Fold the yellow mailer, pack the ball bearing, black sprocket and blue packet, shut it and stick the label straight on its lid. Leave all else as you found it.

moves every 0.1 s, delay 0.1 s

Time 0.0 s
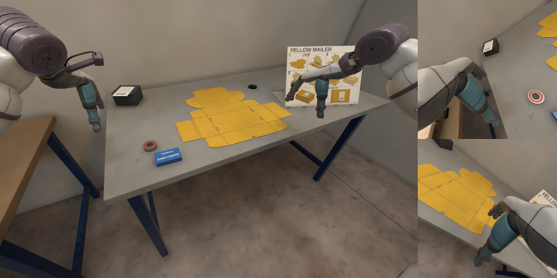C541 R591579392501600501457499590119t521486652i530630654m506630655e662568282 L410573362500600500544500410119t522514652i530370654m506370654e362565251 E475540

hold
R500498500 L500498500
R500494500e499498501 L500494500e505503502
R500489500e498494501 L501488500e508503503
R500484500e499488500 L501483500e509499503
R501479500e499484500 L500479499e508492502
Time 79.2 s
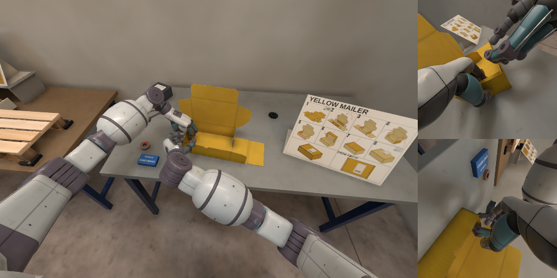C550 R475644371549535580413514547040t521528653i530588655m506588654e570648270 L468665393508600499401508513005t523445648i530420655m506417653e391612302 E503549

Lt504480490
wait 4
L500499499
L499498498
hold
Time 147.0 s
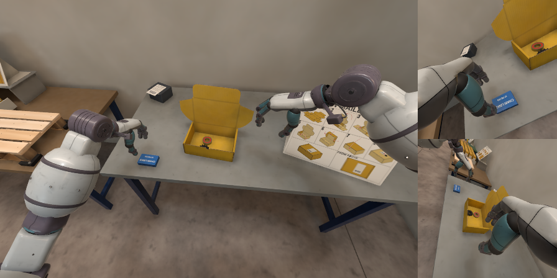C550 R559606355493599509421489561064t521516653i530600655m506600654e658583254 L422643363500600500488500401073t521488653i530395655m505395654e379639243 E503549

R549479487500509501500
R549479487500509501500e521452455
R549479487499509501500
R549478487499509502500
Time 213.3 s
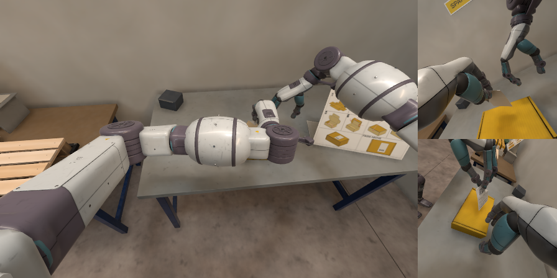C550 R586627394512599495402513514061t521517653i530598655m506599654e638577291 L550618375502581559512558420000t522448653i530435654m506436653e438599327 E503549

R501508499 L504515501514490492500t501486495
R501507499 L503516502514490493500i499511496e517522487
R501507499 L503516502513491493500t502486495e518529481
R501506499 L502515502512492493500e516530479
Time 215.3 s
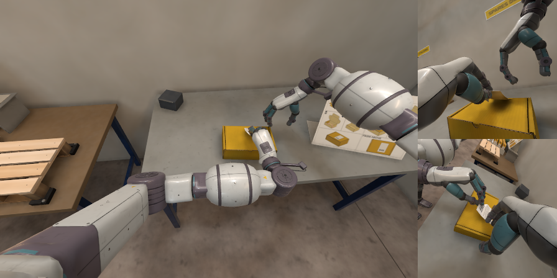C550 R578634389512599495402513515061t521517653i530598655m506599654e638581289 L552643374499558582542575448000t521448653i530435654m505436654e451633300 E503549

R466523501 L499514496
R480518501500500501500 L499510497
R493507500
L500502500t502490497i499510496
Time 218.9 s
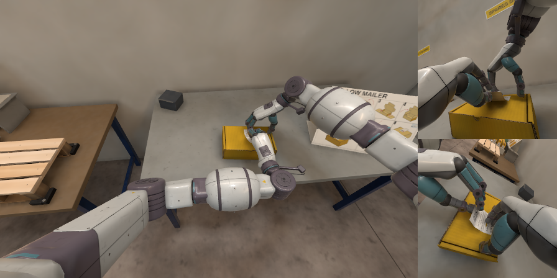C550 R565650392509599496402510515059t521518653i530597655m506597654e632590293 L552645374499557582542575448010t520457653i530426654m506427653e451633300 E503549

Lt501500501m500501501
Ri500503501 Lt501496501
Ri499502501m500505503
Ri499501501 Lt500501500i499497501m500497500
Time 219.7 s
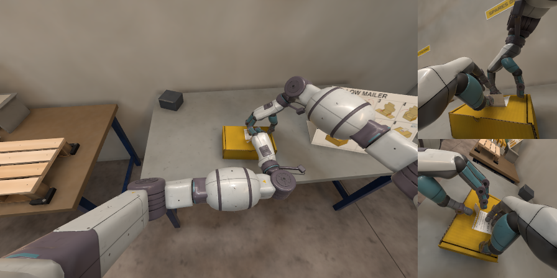C550 R565650392509600497402510515061t521518653i531601655m505597654e632590293 L552644374499557582542575448029t521466653i530417655m506417655e451633300 E503549

R502510509i499498500 L499498503i500499500
R502510511i499498500m499508503 L499499504
R502510510 L499499504
L499499504
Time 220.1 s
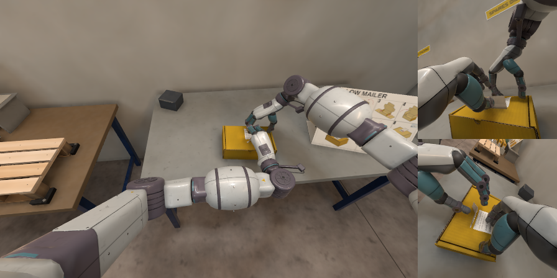C550 R565650394510599496401510514060t521518653i530599655m507596654e630590295 L552643375499557582542575448035t521470653i530414654m506414655e450633301 E503549

R502510499i500499500m498509503
R502510494e504498497
R502510491m498510503
R502510491
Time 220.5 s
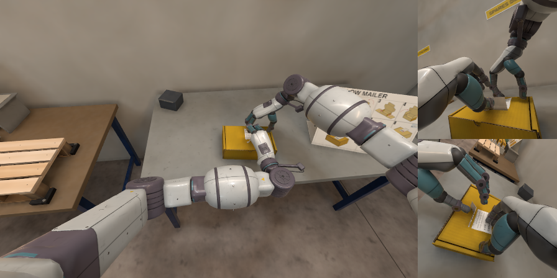C550 R565650394510599496402510514060t521518653i529598654m505597654e630589295 L551642375499557582542575448035t521470653i530414654m506414655e450633301 E503549

Rm500508503
hold
Rm501508504
Rm502507504
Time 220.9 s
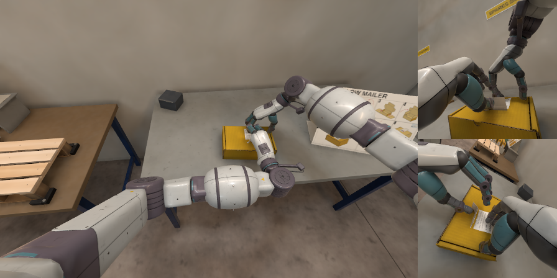C550 R565650393510599497402510515061t521518653i529598654m504599654e631589293 L551643375499557582542575448035t521470653i530414654m506414655e450633301 E503549

R501511497
Rm503507503
L501501502
Rm503507502
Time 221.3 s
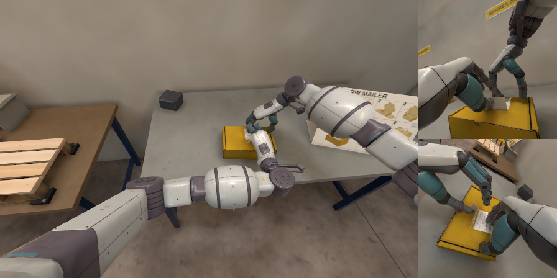C550 R565650393510600498402510516060t521518653i529598654m504599655e632589293 L551643375499557582542575448035t521470653i530414654m506414655e450633301 E503549

hold
Rm503507502
Rm503507503
hold
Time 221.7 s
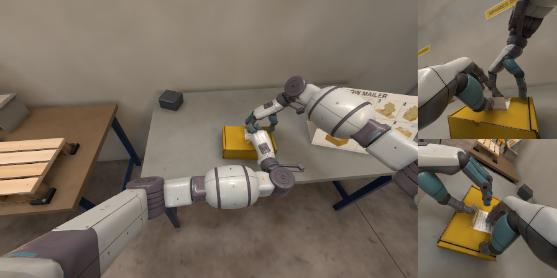C550 R565650393510600498402510516061t521518653i529598654m506599654e632589293 L551643375499557582542575448035t521470653i530414654m506414655e450633301 E503549

L500503501501500500500t500496500i500503500m500504500
L499506501503500500500t500497500i500501500m500501500e498499502
R501511497 L498507502504500500500t500491498i500504499m500503499
Rm501506503 L497504505505500500500t500499500i500502500m500501500
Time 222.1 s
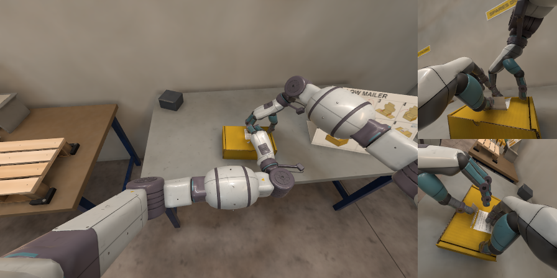C550 R565650393510600498402510516061t521518653i529598654m507599655e632589293 L551643375499556583542576450031t522467653i530416654m506416655e450633301 E503549

L497501507504500500500t500497500i500502500m500502500
L499501507503500500500t500503501i500499501
L501501507502500500500i500500501
L501501506t500502500
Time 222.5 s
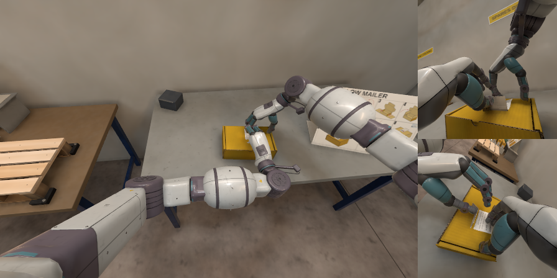C550 R565650392510600497402510515060t521518653i529598654m506599655e632589293 L550644377499551586542578454026t521464653i530417654m506418654e449632301 E503549

L500501505i500501500
Rm500506502 L500501503
hold
hold
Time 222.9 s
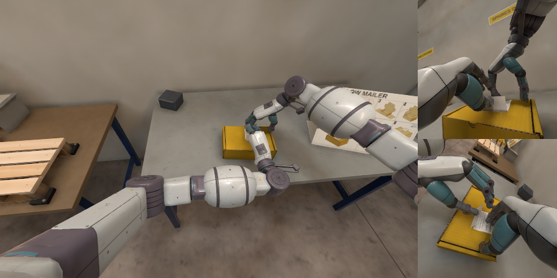C550 R565650392510600497402510515060t521518653i529598654m506599655e632589293 L550644379499550587542579455028t521466653i530418655m506418654e450632302 E503549

hold
Rm501506503 L500502498
L500502494
L500503490
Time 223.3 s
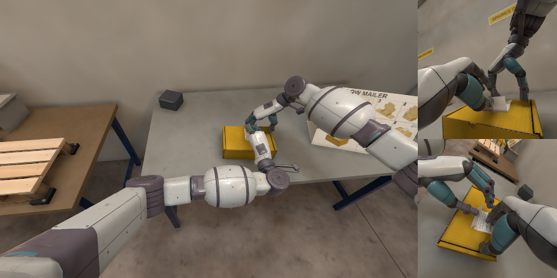C550 R565650392510599497402510515061t521518653i529598654m506599654e632589293 L550644378499550587542579455028t521466653i530418655m506418654e450632301 E503549

L501502489
L501503487499500500500
L501503486498500500500e499509490
L500504485497500501500e499514483
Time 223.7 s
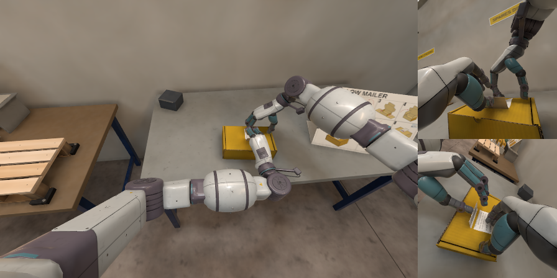C550 R565650392510599497402510515060t521518653i529598654m506599654e632589293 L550644374499550586542579455028t521466653i530418655m506418654e449634300 E503549

L500503485497500501500e499513484
L500501485498500500500e499508489
L500500485498500500500
L500500485497500500500
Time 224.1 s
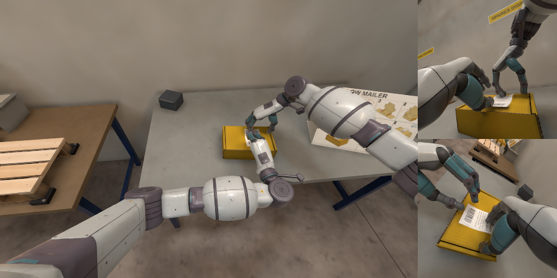C550 R565650392510599497402510515060t521518653i529598654m506599654e632589293 L550645366499554584541577452028t521466653i530418655m506418654e448639293 E503549

L500499487e500508489
L500499493e501507490
hold
hold
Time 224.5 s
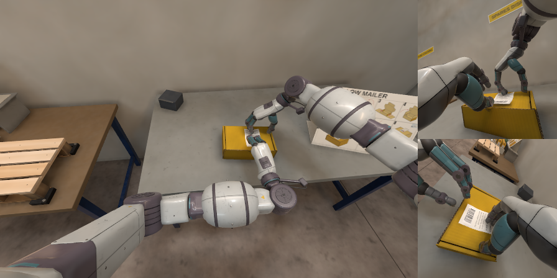C550 R565650392510599497402510515060t521518653i529598654m506599655e632589293 L550644361499556583541576450028t521466653i530418655m506418654e448641290 E503549

hold
L494500503497503501500t500498500i500503500m500501500
L486499505493507501500t500499500i500502499m499500500
L478498508490511502500t500495499i500504499m500501500
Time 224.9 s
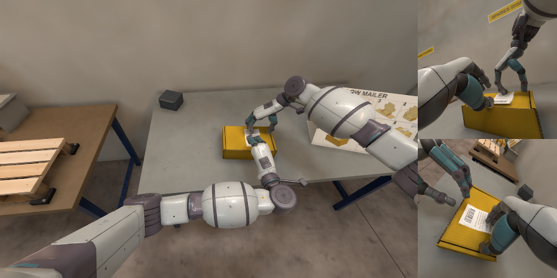C550 R565650392510600497402510515061t521518653i529598654m506599655e631589293 L549644362500557582540576448027t521466653i530419655m506418654e447641290 E503549

Rm500505502 L474499509489513502500t500499500i500502500m500501500e449489509
L471498510488514502500i500499500
L472498511488515502500t500494499i500504499m500503499
Rm501505503 L473500513488515503500t500500501i500501500m500501500e446479508
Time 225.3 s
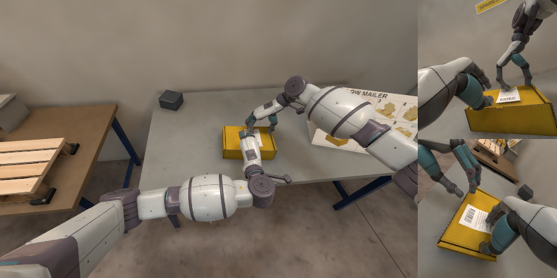C550 R565650392510600497402510515060t521518653i529598654m506598654e632589293 L540644364511568572528568432023t521464653i530421654m506419654e428637293 E503549

L475503516489514502500t500499500e451477509
L483508520492509501500t501494498i500504499m500502499e468483507
L493514521t500501500i500499500m500501500e487492504
L500518515499501500500t500502501
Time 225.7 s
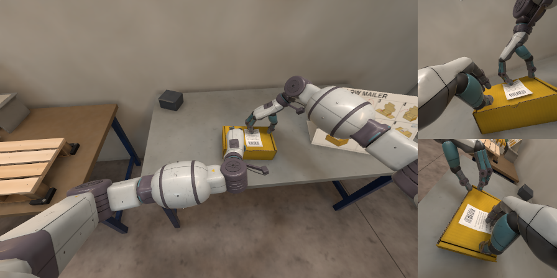C550 R565650392510599497402510515060t521518653i529598654m506598655e632589293 L531645369520578559513558419017t522460653i530424654m506421654e410629296 E503549

R503511497 L501519506i500497501
R503509491 L501513501
R503508484497501497500m501506502
R503508479 Lt499504500
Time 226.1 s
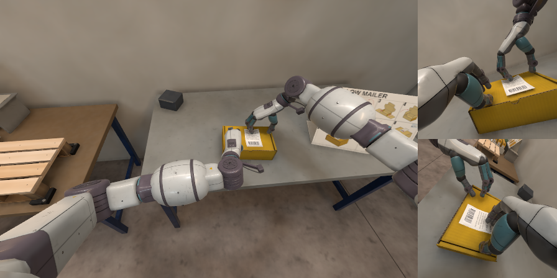C550 R565650391510599497402510515061t521518653i529598654m505599655e634589291 L531651373521578558512557419016t522459653i530422655m506422654e410630295 E503549

R502508477 L500504502t499505501
R501508476m502503502 Lt499506501
R500508476 Lt499507501
R501508477m501502501
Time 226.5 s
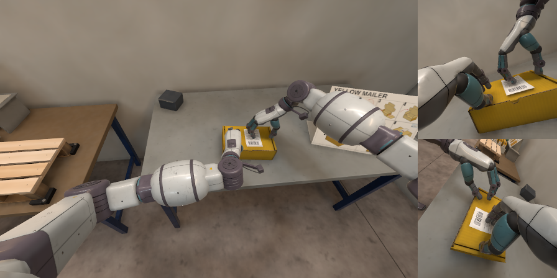C550 R565650383511599497402511517062t521518653i529598654m506601655e637589286 L531651372521579558512557419016t522459652i530422655m506422654e409630295 E503549

R500508479m501501501 Lt498508502
R495508483
R489507489e500499501 Lt498508502
R485506496 Lt498509502
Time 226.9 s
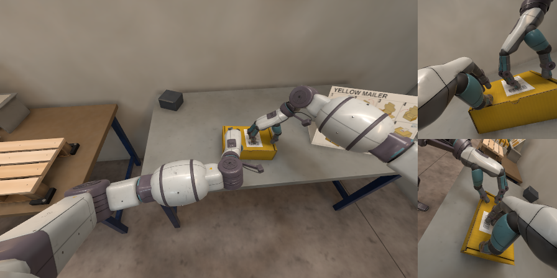C550 R564650376511599497402511516060t521518653i529598654m506598655e641589281 L531651373521578558512557419017t522459652i530422655m506422654e409630295 E503549

R484506502i501501500 Lt498510502
R488506511
R494506520m500508502 Lt498510502
R499506525i500502500m499509502 Lt498511502
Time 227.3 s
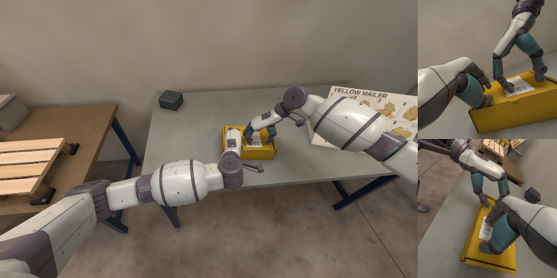C550 R559650377511599496402512516058t521518653i530598654m507594654e637590286 L531650373521578558512557419017t522460653i530422655m506422654e410630295 E503549

R500506527m498510502
R501506527m498511502 Lt498512502
R501506525m498512502
R504506521
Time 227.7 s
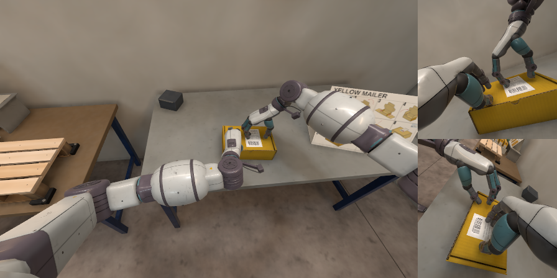C550 R559650386511599495402511516059t521518653i530599654m506595654e633590291 L531650373521578559512557419018t522460653i530422655m506422654e410630296 E503549

R509507515i500499500m498511503 Lt497513502
R517507509m498511503
R522508504
R525509501m498505502e507495495 Lt497514502
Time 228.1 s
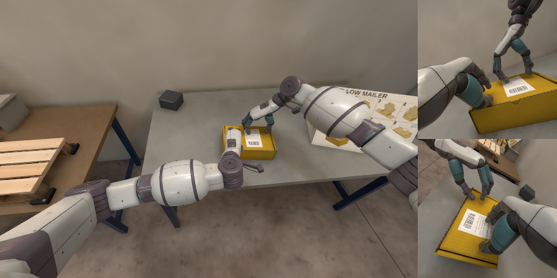C550 R562650392510599496402511515063t521518653i530598654m506603654e630590294 L531650373521578559512557419018t522460653i530422655m506422654e410630296 E503549

R525510500m499498502
R523510497m499491501 Lt496514502
R517510491m500488501
R511510483m500485500 Lt496514502
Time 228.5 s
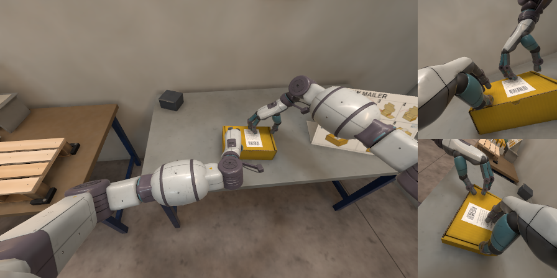C550 R570650392509600497402509515068t521517653i530598654m505613655e634589291 L531650373521578559512557419019t522461653i530422655m506422654e410630296 E503549

R506510478m501486500
R502509475m501489500
R502507474m502494501 Lt497515502
R501506473
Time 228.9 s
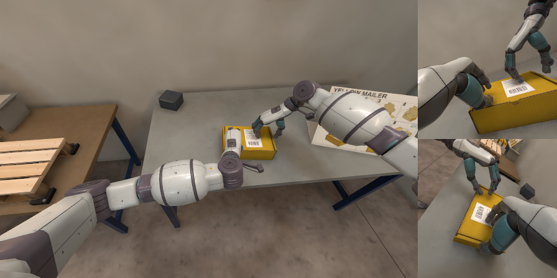C550 R572651384510599497402511516059t521517653i530598654m504595654e639589285 L531650373521578558512557419019t521461653i530422655m506422654e410630295 E503549

R501505475m501502501
R500505483m500503501
Ri500501501m500505501
Rm500506501
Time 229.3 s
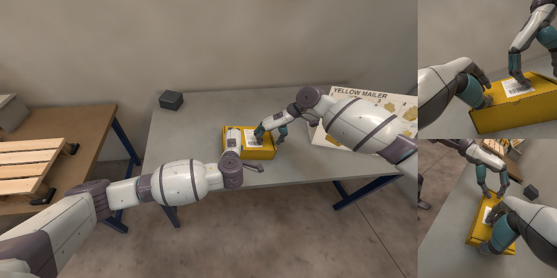C550 R572651375511599496402512516057t521518653i530597654m506592655e644588279 L531650373521578558512557419020t521462653i530422655m506422654e409630296 E503549

Rm501507501 Lt497515503
R501503499m501507501 L500505501t497517502i500497500m500498500
R501493499t500497501i500505500m500511501e503493502 L499495501t498521502i500494500m500494500
R503480498t500495501i500508500m500514501 L497482500t498526501i500491500m500491501
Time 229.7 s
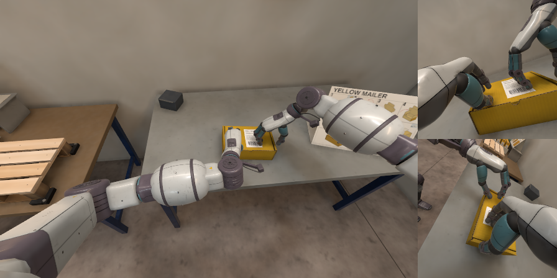C550 R572651374511599495402512516059t521517653i530598655m506596654e644587278 L531650373521578558512557419022t521463654i530420655m506421654e409630296 E503549

R510465496t500496500i500505500m500510500 L490468495t499528499i500490500m500489500e490489507
R518457490m500501499 L482458491t501514498i500489500m500489500e482484506
R525457486i500499499m500496499 L474456487t502499499i500489500m500489500e476483504
R528460484 L471460486t502496500i500489500m500490500e473485500
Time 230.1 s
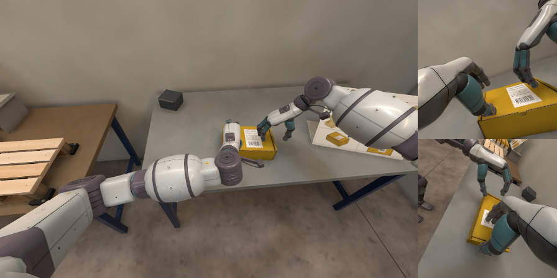C550 R576638372512599495402513516072t521513653i530604655m506607655e648582276 L527638371521578558512557419062t519491654i530409655m506409654e406626297 E503549

R532465484 L468464486t501497500i500492500m500492500e470485498
R535466486 L464466488i500495500m500495500e467483496
R540473486 L459472488e461482491
R542477486 L457477489e459481487
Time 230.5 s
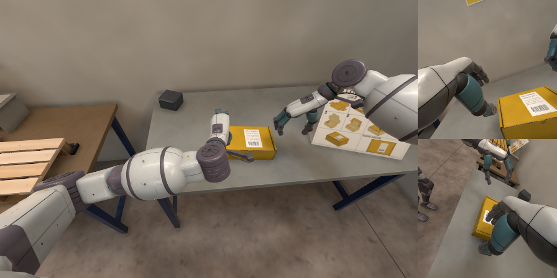C550 R588623366512599496402512516070t521513653i530603654m506604654e655573268 L514622365521578558512557419069t521487653i530398655m506398654e393619297 E503549

R536483488 L462483490e464483487
R526490491 L472489493e473487489
R514497496 L485496497
R506499500
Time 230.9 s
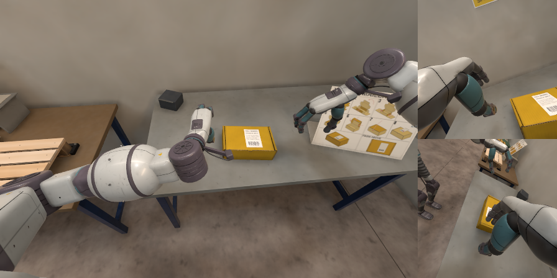C550 R602615361512599495402512516070t521513653i530603654m506604654e661568260 L499614361521578558512557419069t521487653i530397655m506397654e379612292 E503549

hold
hold
hold
hold
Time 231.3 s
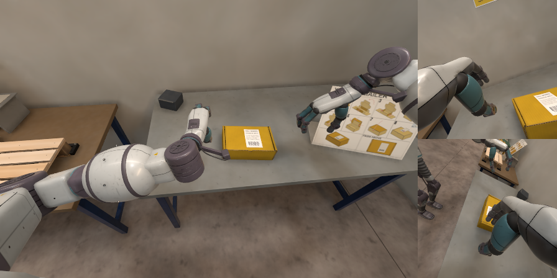C550 R604614360512599495402512516070t521513653i530603654m506604654e661567259 L498614361521578558512557419069t521487653i530397655m506397654e378612291 E503549

L499501499
L499501498
hold
hold
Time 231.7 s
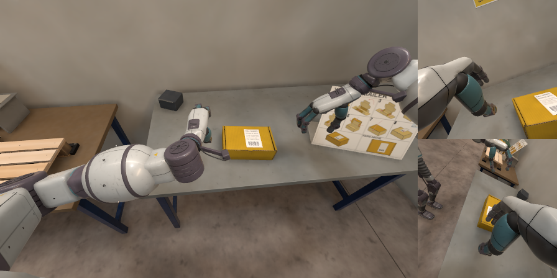C550 R604614360512599495402513516070t521513653i530603654m506604654e661567259 L497614361521578558512557419069t521487653i530397655m506397654e378612291 E503549

hold
R491505506t500503500i500496500m500497500
R481511513t500505500i500495500m500495500
R469517521t500501500i500499500m499500500 L500501501
R463520526t501507500i500495500m500498500
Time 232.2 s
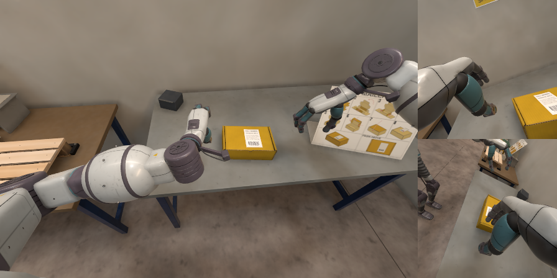C550 R600616363512599495402512516065t521515653i530600654m506601654e659569263 L497614361521578558512557419069t521487653i530397655m506397654e377612291 E503549

R460522528t500501500i500499500
R460522528t500503500i500498500m500498500e477515533
R460521527t500499500i500501500m500499500e476513532
R460520527
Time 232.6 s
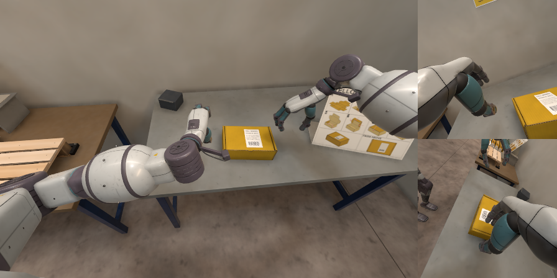C550 R585625373512599494402513516060t521519653i530598654m506599654e650576275 L498614361521578558512557419069t521487653i530397655m506397654e378612291 E503549

R460521527m500499500
R461523527
R464527524
R468531521 L500500500
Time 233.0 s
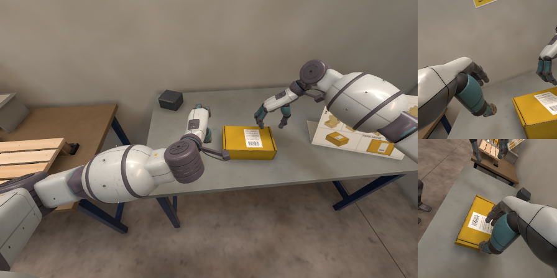C550 R569633385512599494402513516060t521518653i530598654m506598654e639582289 L498614361521578558512557419069t521487653i530397655m506397654e378612291 E503549

R478531513
R488527506e489509505
R496522501e496506500
R498517500
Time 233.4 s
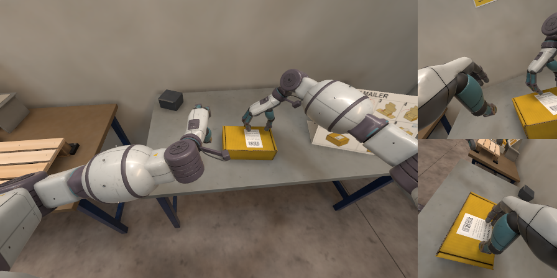C550 R559646391512599494402513516060t521518653i530598654m506598654e630588295 L498614361521578558512557419069t521487653i530397655m506397654e378612291 E503549

R499515499
R500510501
R500508501
R500507501m499502501
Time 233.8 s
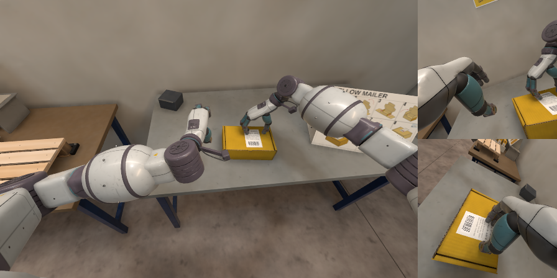C550 R558650391512599495402512516059t521518653i530598654m506596653e629590295 L498614361521578558512557419069t521487653i530397655m506397654e378612291 E503549

R500506502m499504502
R499506502i500501501
Ri500502501m499506502
R500506502m499507503
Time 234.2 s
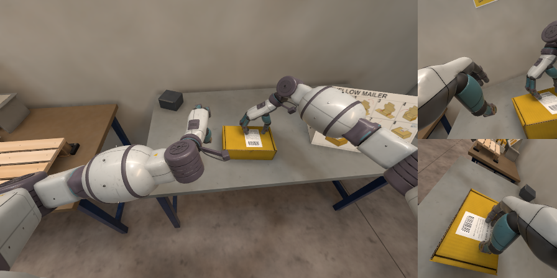C550 R558650392511599495402511516057t521518653i530596654m506594653e628590295 L497614361521578558512557419069t521487653i530397655m506397654e378612291 E503549

Ri500504501m499508503
Rm499509503
R501504501t500499500i500505500
R502493500t500496500i500509500m500514502
R504479499t500495500i500511500m500517502
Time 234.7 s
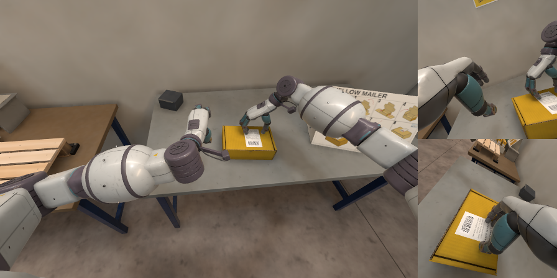C550 R558650392511599495402512516059t521518653i530599655m506596654e628590295 L498614361521578558512557419069t521487653i530397655m506397654e378612291 E503549

R513464495i500504500
R523455490i500499500m500498499e520478491
R531455485m500493499e525476486
R535458484
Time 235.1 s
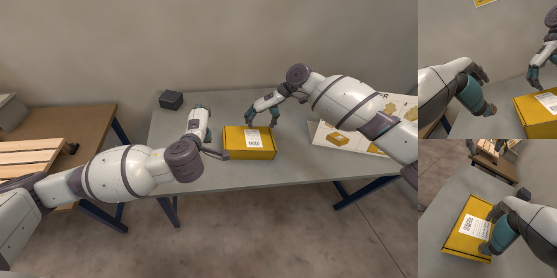C550 R564635389512599495402513516073t521513653i530605655m506608655e633585293 L498614361521578558512557419069t521487653i530397655m506397654e378612291 E503549

R539463483
R542467483
R545473481
R546478481
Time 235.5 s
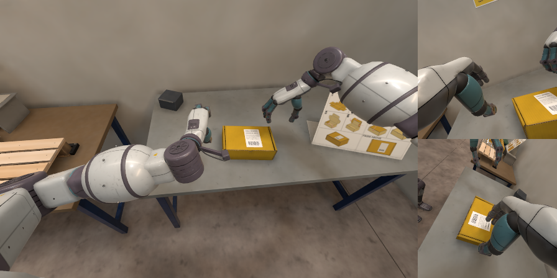C550 R580620382512599496402513516071t521513653i530604655m506604655e644577285 L498614361521578558512557419069t521487653i530397655m506397654e378612291 E503549

R540485484e519486478
R530490488
R516495494
hold
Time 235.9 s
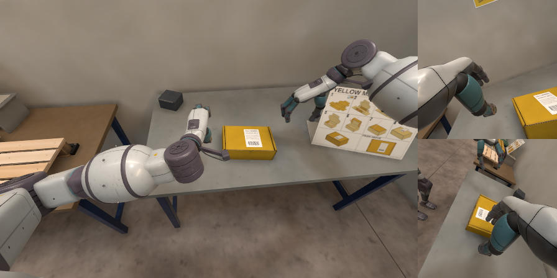C550 R594614376512599495402512516071t521513653i530604655m506604655e652571276 L497614361521578558512557419069t521487653i530397655m506397654e377612291 E503549

hold
hold
hold
hold
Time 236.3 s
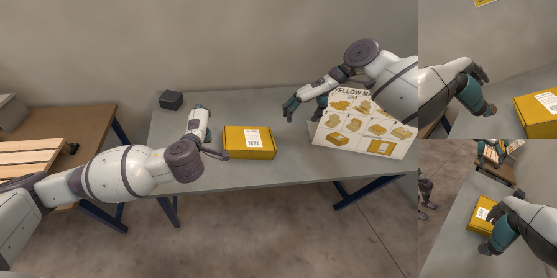C550 R595614376512599495402513516071t521513653i530604655m506604655e652571275 L498614361521578558512557419069t521487653i530397655m506397654e378612291 E503549

hold
hold
hold
hold
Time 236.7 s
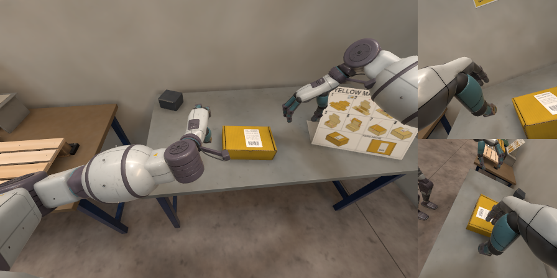C550 R595614376512599495402513516071t521513653i530604655m506604655e652571275 L498614361521578558512557419069t521487653i530397655m506397654e378612291 E503549

hold
hold
hold
hold
